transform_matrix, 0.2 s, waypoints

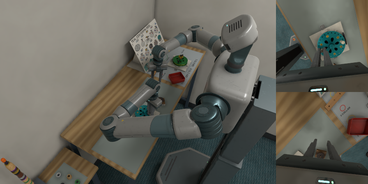R 494 -241 104, 0 0 -100, -79 -61 0, 45. L 405 22 70, 0 0 -100, 96 -29 0, 12. Base. Camera 85 754 1139, 33 -59 -73, -87 -49 -1
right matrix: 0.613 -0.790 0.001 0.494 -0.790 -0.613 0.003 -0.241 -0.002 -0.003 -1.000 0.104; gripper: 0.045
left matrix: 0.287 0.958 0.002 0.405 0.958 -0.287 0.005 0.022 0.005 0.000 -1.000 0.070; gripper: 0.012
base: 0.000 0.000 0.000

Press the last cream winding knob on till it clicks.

right matrix: 0.613 -0.790 0.002 0.494 -0.790 -0.613 0.003 -0.241 -0.001 -0.003 -1.000 0.104
left matrix: 0.286 0.958 0.001 0.406 0.958 -0.286 0.005 0.022 0.005 0.000 -1.000 0.073; gripper: 0.000
